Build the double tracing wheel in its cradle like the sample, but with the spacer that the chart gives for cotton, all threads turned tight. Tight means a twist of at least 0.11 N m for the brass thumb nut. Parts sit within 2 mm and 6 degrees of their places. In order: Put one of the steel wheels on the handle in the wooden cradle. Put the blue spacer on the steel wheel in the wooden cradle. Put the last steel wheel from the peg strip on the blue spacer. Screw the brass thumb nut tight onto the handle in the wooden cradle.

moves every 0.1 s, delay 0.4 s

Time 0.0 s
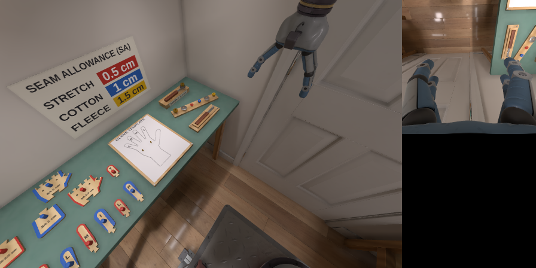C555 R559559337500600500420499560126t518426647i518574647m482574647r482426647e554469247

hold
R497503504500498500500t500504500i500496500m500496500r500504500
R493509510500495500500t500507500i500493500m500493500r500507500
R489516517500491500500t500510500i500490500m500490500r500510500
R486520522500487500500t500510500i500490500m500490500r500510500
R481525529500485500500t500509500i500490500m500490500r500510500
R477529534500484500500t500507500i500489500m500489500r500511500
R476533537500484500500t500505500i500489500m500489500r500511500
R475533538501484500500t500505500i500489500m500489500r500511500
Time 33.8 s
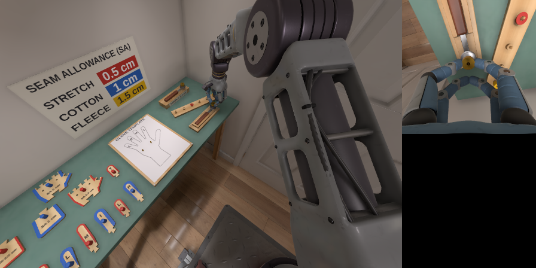C555 R524628391500600500444500583018t518482646i518517646m482506642r482494642e537523308

R496500491500562500500
R494500492500562500500
R492500494500563500500
R491500496500563500500
R491500498500563500500
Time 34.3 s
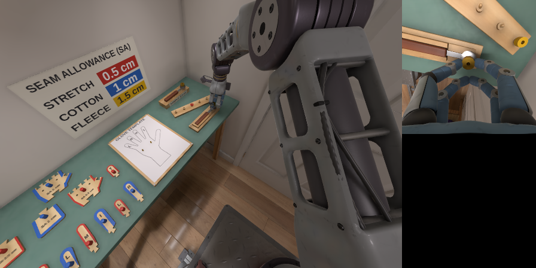C555 R525628386500600500548500588018t518482646i518517646m482506642r482494642e537519306

R490500500500563499500
R490500502500563499500
R491500503501563500500
R492500505501563500500
R494500507500559500500
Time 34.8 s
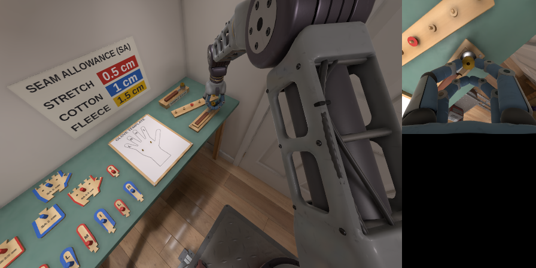C555 R520629384499600500600501498018t518482646i518517646m482506642r482494642e535517304

R496500505500539500500
hold
R500500500500503500500
hold
hold
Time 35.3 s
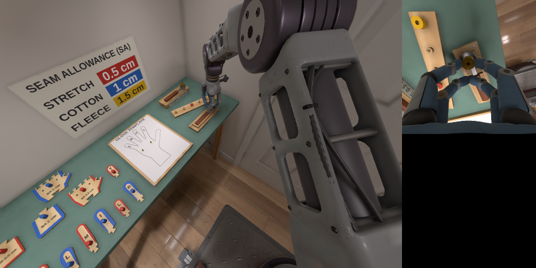C555 R516629386500600500548500412018t518482646i518517646m482506642r482494642e533519305

Rt500507498i500490497m500496498r500504498
R500500500500498500500t500501500i500499500m500499500r500501500
R500500500500497500500t500499500i500501500m500501500r500499500
R501500499500492500500
R503500497500472500500t500499500i500500499m500501500r500499500
R505500495500451500500t500499500i500501500m500501500r500499500
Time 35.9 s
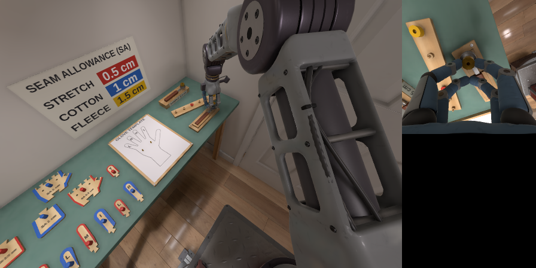C555 R516629386500600500542500409019t518482646i518517646m482506642r482494642e533520306

R507499494500439500500t500498500i500502500m500502500r500498500
R509499495500437500500
R510499498500436500500m500503501r500497501
R510500500499436500500m500508502r500491502
R509500502499436500500t500501500m500510503r500490503
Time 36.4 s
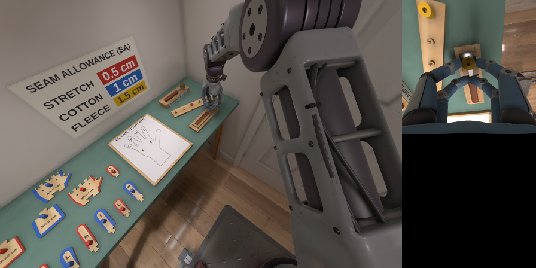C555 R518629385500600500579500439024t518480646i518519646m482508643r482492643e533519305

R509500505499436500500i500501500m500509502r500491502
R508500506500436500500m500506502r500494502
R507500508500436500500
R505500509500436500500r500498501
R503501510499436500500
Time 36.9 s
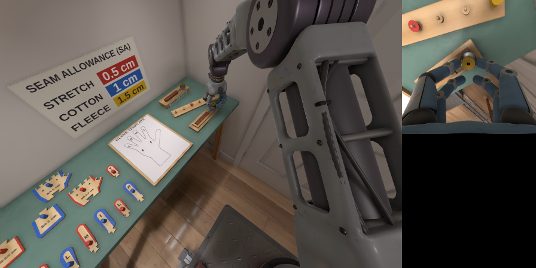C555 R522628385500600500590500544026t518479646i518521647m482517645r482484645e536517305

R500500510499436500500t500500501
R498500510499436500500
R496500509500436500500
R494500508500436501500
R492500506500436500500t500500499m500501500
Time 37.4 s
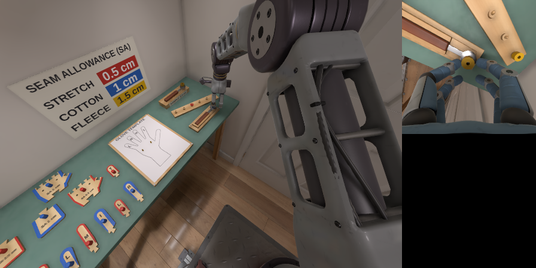C555 R525628389500600500500500600027t518479646i518522647m482521647r482479646e537520307

R491500504500436500500
R490500502500436500500r500499500
R490500501499436500500
R490500499499436500500
R491500496500436500500
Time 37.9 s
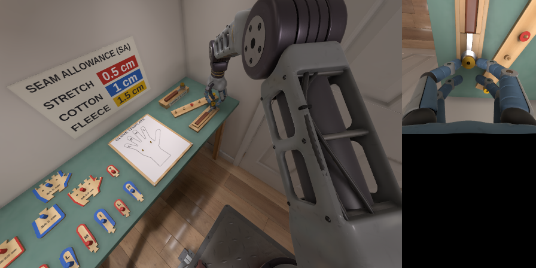C555 R523628393500600500416500554027t518479647i518522647m482521647r482479647e536524308

R492500493500436500500
R493500492500436500500
R495500491499436500500
R498500491499441500500
R499500494500461500500
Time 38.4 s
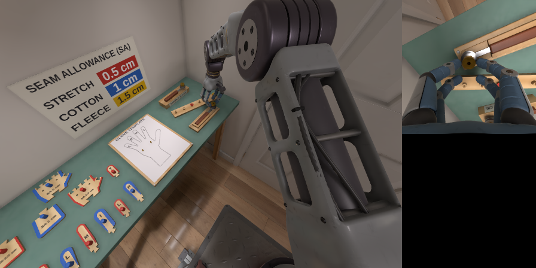C555 R518628392500600500421500438027t518479646i518522647m482522647r482478647e534525308

R500500498
R500500500500497500500
hold
hold
R501500500500501500500t500503500i500496500m500497500r500503500
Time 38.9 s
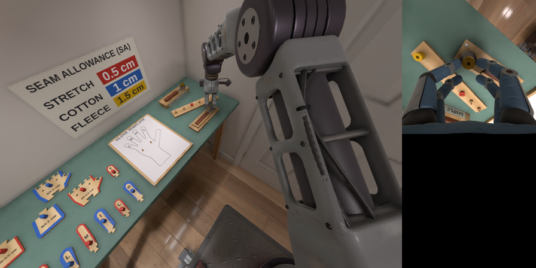C555 R516628388500600500499500400027t518479646i518522647m482522647r482478647e532522306

R501500501500502500500t500504500i500495500m500495500r500505500
R500500501500503500500t500504500i500495500
R500500501500503500500t500504500i500499500m500495500r500505500
R500500500500504500500t500502499i500494498m500496499r500504499
R500500501500508500500t500508496i500486494m500488495r500512495
R501500504500527500500t500514494i500477490m500481491r500519491
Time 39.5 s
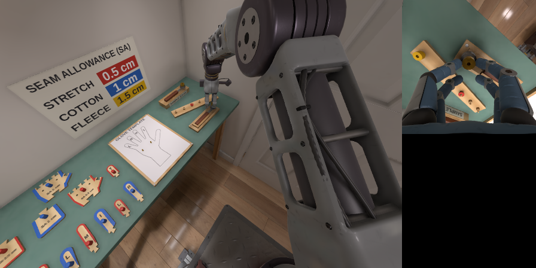C555 R516628389500600500499500400023t518481646i518520647m482520647r482480647e533522307

R502500508501548500500t500516493i500477490m500482491r500518491
R504500509501561500500t500516494i500477491
R506500507500564500500i500476490m500489495r500511495
R508500506500564500500
R509499504500564500500
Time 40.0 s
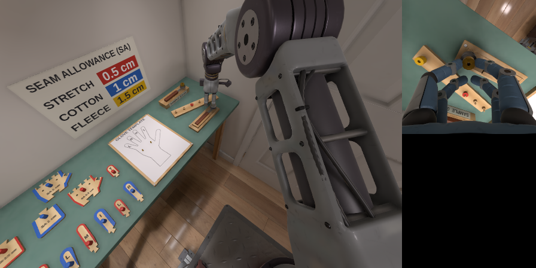C555 R516628389500600500481500402019t518482646i518517646m482507643r482493643e533523307

R509499502501563500500
R510500500501563500500
R510500498500564500500
R509500496500564500500
R508500494500564500500
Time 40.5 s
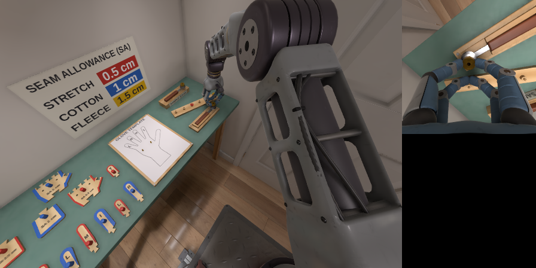C555 R519628393500600500408500461018t518483646i518517646m482506642r482494642e534525309

R506500492500564500500
R504500491500564500500
R502499490500563500500
R500500490500563500500
R498500490500564500500
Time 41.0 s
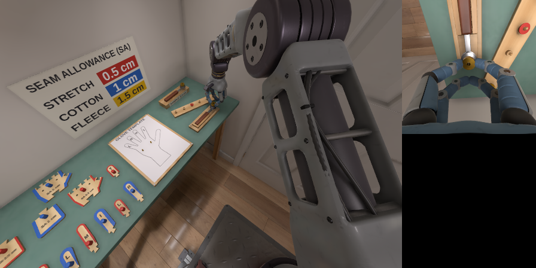C555 R524628391500600500432500573018t518483646i518517646m482506642r482494642e537523308

R495500491500564500500
R494499492500564500500
R492500494500564500500
R491500496500564500500
R491500498500563500500
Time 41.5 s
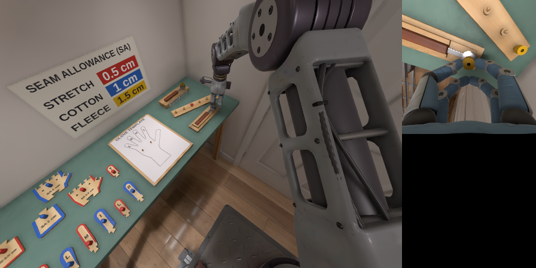C555 R525629387500600500525500597018t518483646i518517646m482506642r482494642e537519306

R491500500500563499500
R490500502500564499500
R491500504500564500500
R492500506501564500500i499477490
R494500507501560500500
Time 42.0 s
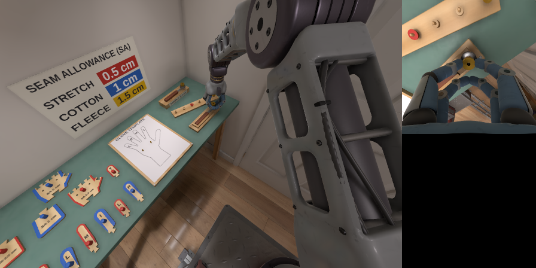C555 R521628384499600500600501510018t518483646i518517646m482506642r482494642e535517304

R496499505500539500500
R499499502500516500500
hold
hold
R500500500500500500500
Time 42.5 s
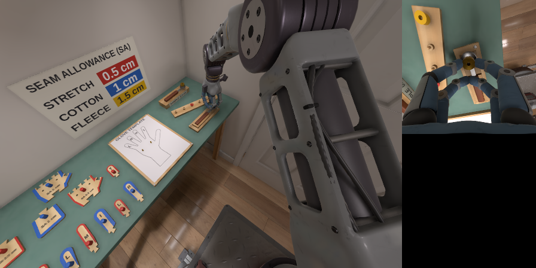C555 R516629386500600500554500416018t518483646i518517646m482506642r482494642e533520305

Rt500508497i500488496m500495498r500505498
R501500500500499500500t500501500i500499500m500499500r500501500
R501500500500497500500t500499500i500501500m500501500r500499500
R501500500500496500500
R501500498500483500500t500499499i500500499m500501499r500499499
R503500495500461500500t500499500i500500499m500501500r500499500
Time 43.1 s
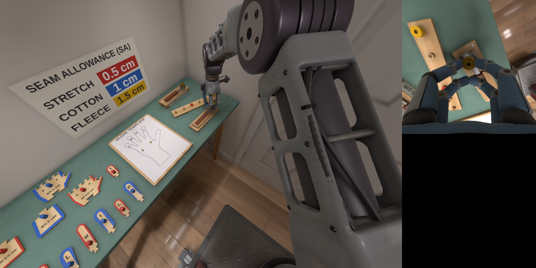C555 R516628387500600500542500409018t518483646i518517646m482506642r482494642e533520306

R506500493500444500500t500497500i500502500m500503500r500498500
R508500494500437500500t500497500i500502500m500502500r500498500
R509500496499436500500t500498500m500503501r500496501
R509500499499436500500t501500500m500508502r500492502
R510500501500436500500t500501500m500510503r500490503
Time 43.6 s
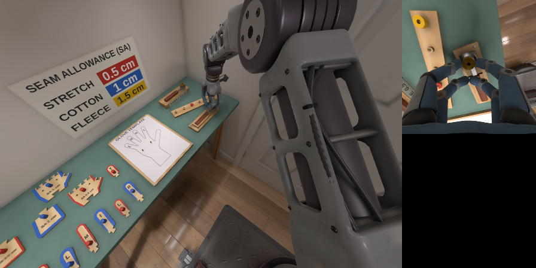C555 R517629386500600500564500424023t518480646i518520646m482508642r482492642e533519305

R510500502500436500500m500509503r500491503
R509500504500436500500m500506502
R507500507499436500500r500497501
R506500508499436500500r500498501
R504501509499436500500
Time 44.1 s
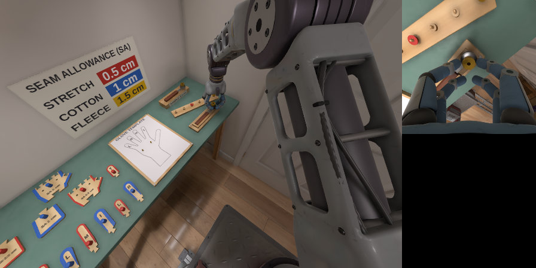C555 R521628384500600500597500523027t518478646i518522646m482515644r482485644e535517305

R501500509500436500500
R499500510500436500500
R497500509500436500500
R496500509499437500500
R494500507499437500500
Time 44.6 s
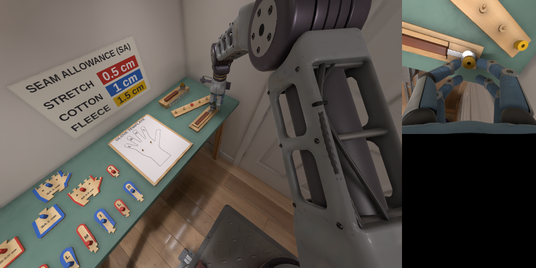C555 R525629387500600499522500598027t518478646i518522646m482521646r482479647e537520306

R492500506499436500500
R491500504500436501500
R490500502500436501500
R491500500500436500500
R490500498500436500500
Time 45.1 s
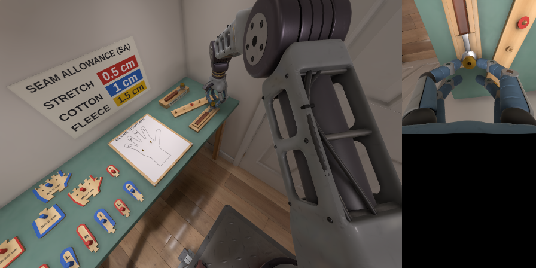C555 R523628392501600500422501563027t518478646i518522646m482521646r482479647e536524308

R491500496500436500500
R492500494500436500500
R494500492500436500500
R496500491499437500500
R498500492499450500500
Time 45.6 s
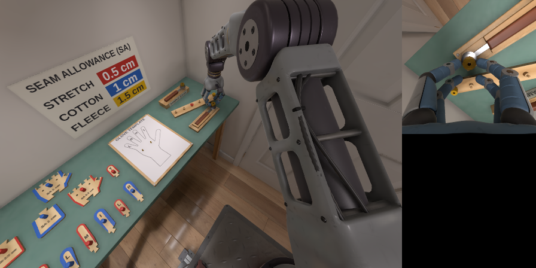C555 R519629393500600500409500458027t518478646i518522646m482521646r482479647e534525309

R500500496500473500500
hold
hold
hold
R500500500500501500500t500503500i500497500m500498500r500504499
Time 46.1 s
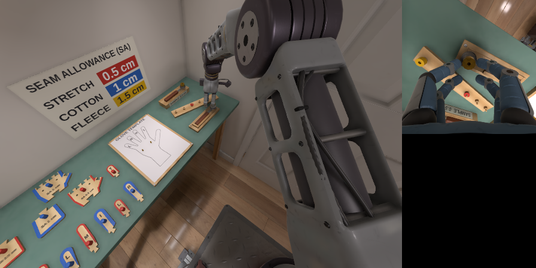C555 R516629389500600500492500400027t518478646i518522646m482521646r482479647e533522307

R499500500500502500500t500504500i500496500m500496500r500505499
R499500500500502500500t500504500i500496500r500505500
R500500501500503500500t500504500i500496500m500496500r500504500
R500500501500504500500t501500500i500499500m500499500r500501500
R500500501500508500500t500506498i500491497m500493498r500507497
R501500504500527500500t500511496i500482493m500485494r500515494
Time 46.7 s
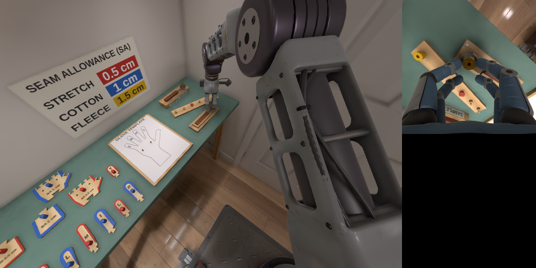C555 R516629389500600501498501400023t518481646i518520646m482519646r482481646e533522306

R503500507500549500500t500516493i500476490m500480491r500520491
R504500509500561500500r500515493
R506500508500564500500t500517493i500476490m500488495r500512495
R508500506500564500500
R509500504501564500500
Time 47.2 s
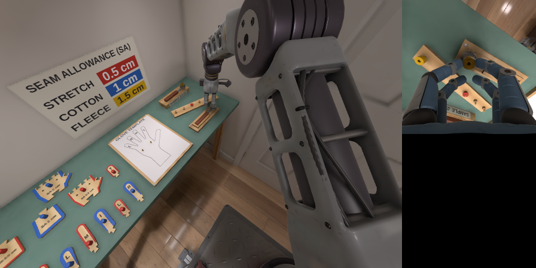C555 R516629389500600500481500402020t518482646i518518646m482511644r482489644e533523307

R509500502501563500500
R509500500500564500500
R509500498500564500500
R509500496500564500500
R508500494500563500500
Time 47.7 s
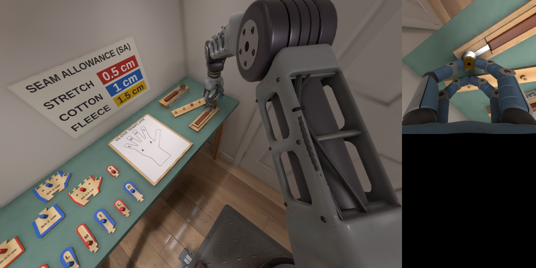C555 R519629393500600500404500472018t518484646i518518646m482506643r482495643e534525309

R506500492500564500500
R504500491500564499500
R502500490500564499500
R500500490500563500500
R498500491501564500500
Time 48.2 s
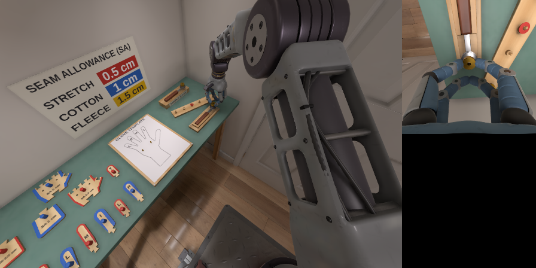C555 R524629392500600500432500573018t518483646i518518646m482506643r482495643e537524308

R496500491500564500500
R493500493500564500500
R492500494500564500500
R491500496500564500500
R491500497500564500500
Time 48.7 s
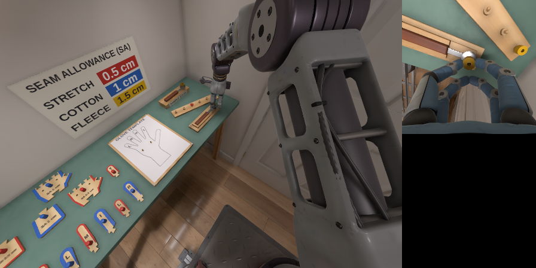C555 R525629387500600500536500593018t518483646i518518646m482506643r482495643e537519306

R491500500500564500500
R490500502500563499500
R491501504500563499500
R492500506501564500500
R494500507501560500500
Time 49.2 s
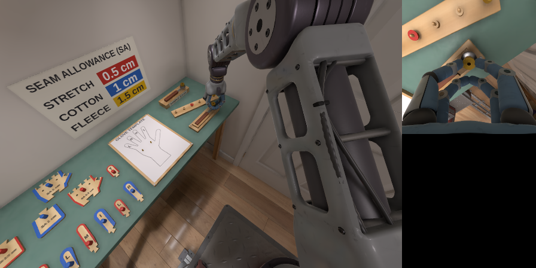C555 R521629384499600500600501509018t518483646i518518646m482506643r482495643e535517305

R497500505500539500500
R499500502500516500500
hold
hold
R500500500500500500500
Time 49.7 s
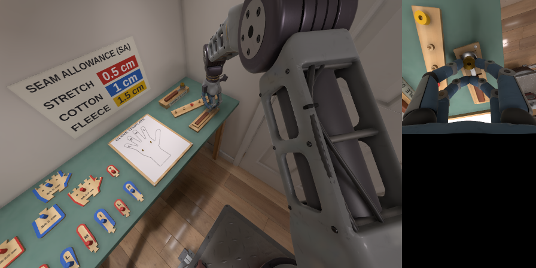C555 R516629386500600500554500416018t518483646i518518646m482506643r482495643e533520305

Rt500508497i500487496m500494497r500506497
R500500500500499500500t500499500i500499500m500499500r500501500
R500500500500497500500i500501500m500501500r500499500
R500500500500496500500
R501500498500483500500t500499500m500501500r500499500
R504500495500461500500i500501500r500499500
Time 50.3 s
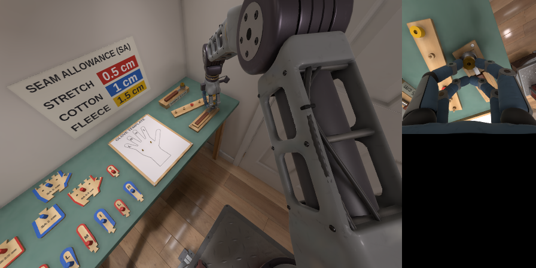C555 R516629387500600500541500409019t518483646i518518647m482506643r482494643e533520306

R507500494500444500500t500496500i500503500m500503500r500497500
R508500494500437500500
R509500496499436500500m500503500r500497500
R509499498499436500500t501500500i500500499m500508502r500492502
R510500501499436500500i500499500m500509503r500490503
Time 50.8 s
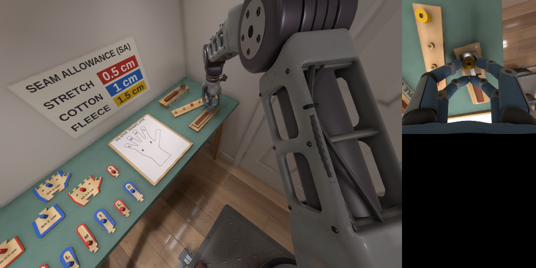C555 R517629386500600500564500423023t518481647i518520647m482508643r482493643e533519305

R510500502500436500500m500509503r500491503
R509501505500436500500
R507500506500436500500m500503501r500497501
R506500508499436500500m500502500
R504500509499436500500r500498500
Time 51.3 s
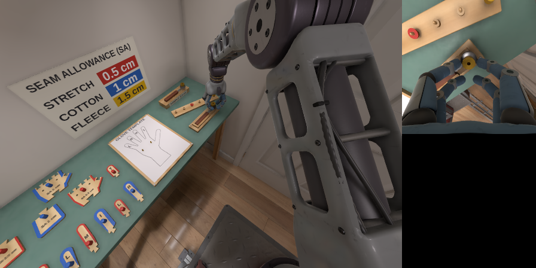C555 R521629384500600500597500523028t518478646i518522646m482515645r482485645e535518305

R502500510499436500500
R499500510500436501500r500499500
R498500509500436501500
R495500508500436500500
R493500508500436500500
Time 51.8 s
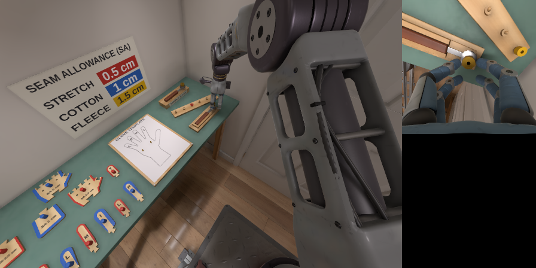C555 R525629387500600499522500597027t519478647i518522647m482521646r482479647e537520306

R492501506500436500500
R492500504500436500500
R490499501500436500500
R490500500499436500500
R491500498499436500500
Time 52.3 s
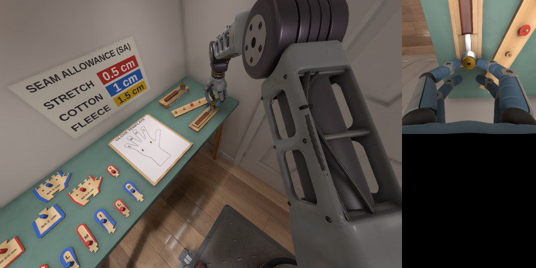C555 R523629392500600500416500554027t519478647i518522647m482521646r482478647e536524308

R491500496500436500500
R492500493500436500500
R494500492500436500500
R496500491500436500500
R498500492500449500500
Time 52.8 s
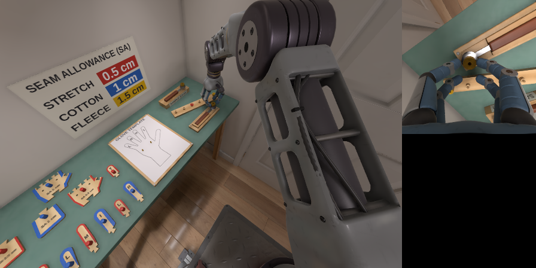C555 R518629392500600500415500448027t519478647i518522647m482521646r482478647e534526309

R500500496499473500500
hold
hold
hold
R499500500t500502500i500498500m500499500r500502500
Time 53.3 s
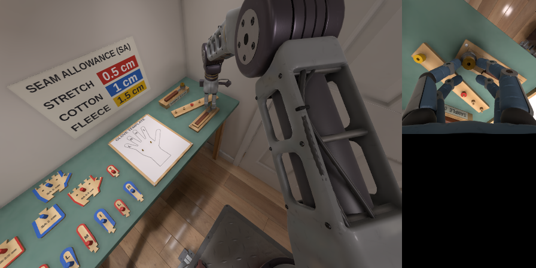C555 R516629389500600501493501400027t519478647i518522647m482521646r482478647e533522307

R499500500501502500500t500505500i500494500m500495500r500505500
R499500500501503500500
R500500501500503500500t500505500i500494500r500505500
R500500501499503500500t500501500i500497499m500499500r500501500
R500500501500508500500t500507498i500489496m500492497r500508497
R501500504500528500500t500512495i500480491m500484493r500516493
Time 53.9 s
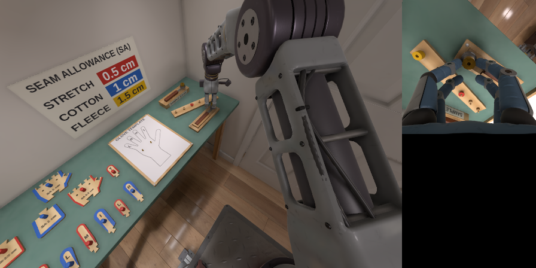C555 R516629389500600501499501400022t519481647i518519647m482519646r482481647e532522307

R502501507501549500500t500517492i500475488m500479490r500521490
R504501509501561500500i500476489m500485493r500515493
R506500507500563500500t500517493i500475489m500489495r500511495
R508500506500564500500r500511495
R509500504500564500500
